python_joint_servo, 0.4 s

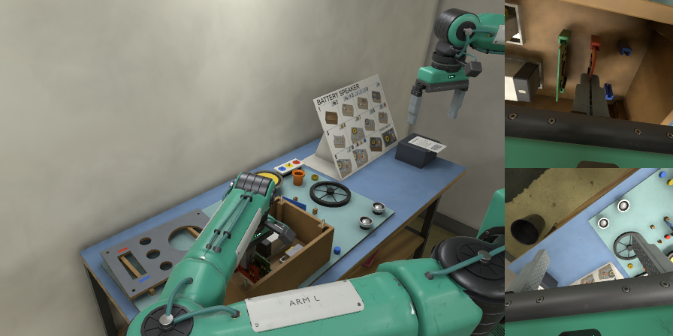R joints 123 24 -93 97 -58 96 -105, 499 -41 352, 0 0 -100, 0 100 0, 110. L joints 97 89 -100 125 83 -85 62, 428 462 81, 9 5 -99, -44 90 1, 1. Torso joints 546. Base. Camera -182 643 716, 82 -26 -51, -30 -95 0
right.servo_j([2.153, 0.413, -1.622, 1.701, -1.018, 1.682, -1.836])
right.gripper.move(0.110)
left.servo_j([1.690, 1.559, -1.737, 2.185, 1.448, -1.489, 1.088])
left.gripper.move(0.001)
torso.move(0.546)
base.move(0.000, 0.000, 0.000)

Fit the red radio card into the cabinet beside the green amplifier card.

right.servo_j([2.152, 0.412, -1.622, 1.699, -1.019, 1.682, -1.837])
left.servo_j([1.668, 1.556, -1.750, 2.179, 1.429, -1.458, 1.090])
left.gripper.move(0.000)
